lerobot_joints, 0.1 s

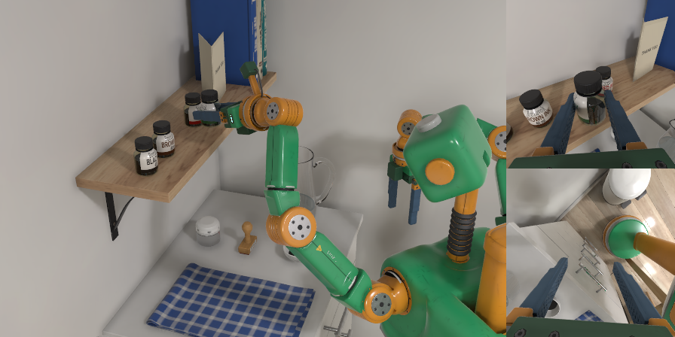R joints 146 18 -126 82 -37 90 137, 348 -97 146, -1 0 -100, -100 2 1, 72. L joints 155 42 -93 58 -106 85 24, 448 341 460, 91 28 -29, 29 -96 1, 42. Torso joints 630. Camera -731 783 1021, 80 -36 -49, -43 -90 -2
{"right_j1.pos": 146.4, "right_j2.pos": 18.4, "right_j3.pos": -125.8, "right_j4.pos": 82.3, "right_j5.pos": -36.6, "right_j6.pos": 90.2, "right_j7.pos": 137.3, "right_grip.pos": 89, "left_j1.pos": 155.4, "left_j2.pos": 41.6, "left_j3.pos": -93.2, "left_j4.pos": 57.6, "left_j5.pos": -105.9, "left_j6.pos": 85.4, "left_j7.pos": 23.7, "left_grip.pos": 52, "t1.pos": 629.8}

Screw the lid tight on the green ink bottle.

{"right_j1.pos": 146.5, "right_j2.pos": 18.6, "right_j3.pos": -125.8, "right_j4.pos": 82.5, "right_j5.pos": -36.6, "right_j6.pos": 90.2, "right_j7.pos": 137.4, "right_grip.pos": 89, "left_j1.pos": 154.2, "left_j2.pos": 38.5, "left_j3.pos": -95.9, "left_j4.pos": 52.8, "left_j5.pos": -110.9, "left_j6.pos": 84.3, "left_j7.pos": 25.4, "left_grip.pos": 41, "t1.pos": 629.8}
